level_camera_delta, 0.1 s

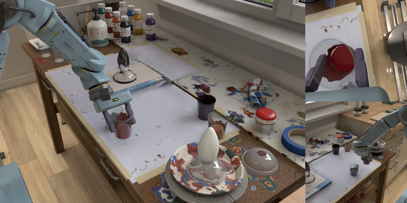R -118 514 678, 35 77 -53, -84 1 -54, 53. Base. Camera 604, -1 54 84, 100 2 0

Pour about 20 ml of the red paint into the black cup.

R500491500500500500496 B500500500
